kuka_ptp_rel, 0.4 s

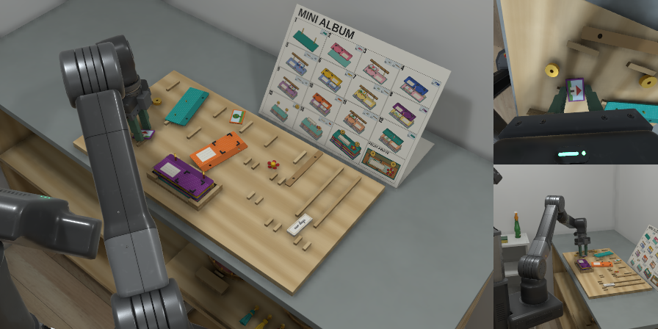R joints -38 57 58 -7 75 127, 593 303 37, -7 -20 -98, 100 6 -8, 36. Torso joints 415. Camera -380 -340 1145, 63 24 -74, 35 -94 0

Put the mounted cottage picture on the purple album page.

PTP_REL {A1 0.08, A2 -0.93, A3 0.27, A4 -0.04, A5 0.51, A6 0.14}
GRIP(28.3)
